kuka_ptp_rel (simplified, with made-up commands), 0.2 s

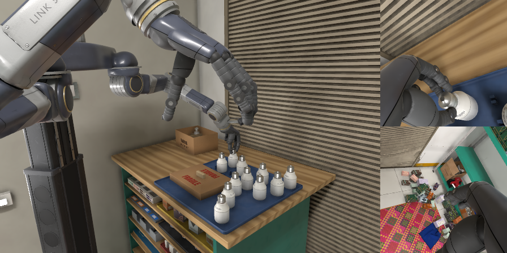R joints 67 94 -48 94 80 -98 23, 482 -344 435, 0 0 -100, 100 0 0, 96, tips 15 -12 123, 21 106 124, 4 106 125, -13 107 122, -28 104 102. L joints 68 84 -113 91 43 -72 104, 482 450 92, 0 0 -100, -44 -90 0, 21, tips 15 -28 124, 24 -64 125, 6 -64 126, -10 -40 66, -21 -39 59. Torso joints 669. Base. Camera 539 -701 510, -22 94 -25, 98 21 -4

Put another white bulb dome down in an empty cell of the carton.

L: PTP_REL {A1 -0.03, A2 -0.02, A3 0.01, A4 -0.05, A5 0.01, A6 0.00, A7 -0.02}
L: GRIP(20.0)
L: SET_thumb({thumb_x 0.1, thumb_y 2.3, thumb_z -0.1})
L: SET_index({index_x 0.1, index_y -1.5, index_z 0.2})
L: SET_middle({middle_x 0.0, middle_y -1.8, middle_z -0.1})
